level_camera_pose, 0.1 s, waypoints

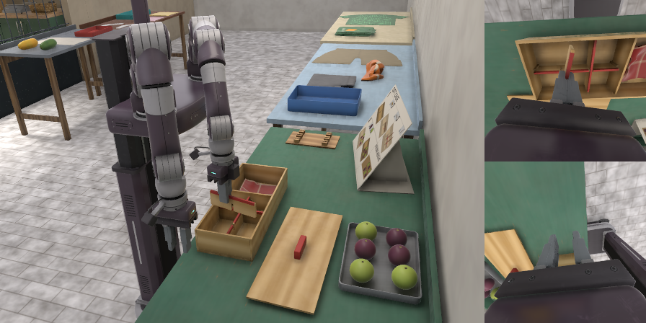R -187 671 862, 1 100 -1, -95 1 32, 30. L -79 670 1078, 0 100 1, 53 -1 85, 4. Base. Camera 809, -2 46 89, 100 4 0
R453668466501600499405501532030 L480668520500600501553499585004 B500500500

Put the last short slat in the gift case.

R453668465 L480668518500600501553499585000
